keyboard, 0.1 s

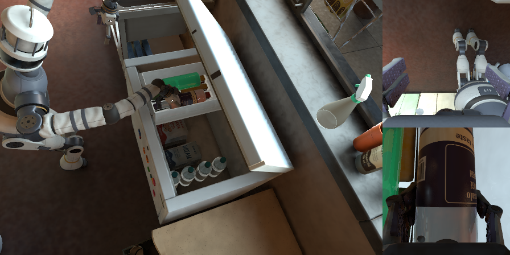R 122 1203 716, 56 82 15, 33 -5 -94, 81. L -294 996 950, -31 94 -11, 33 0 -94, 120. Camera 1940, 14 90 42, 99 -15 0

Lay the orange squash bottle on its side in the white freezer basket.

R> d1 f3 z14
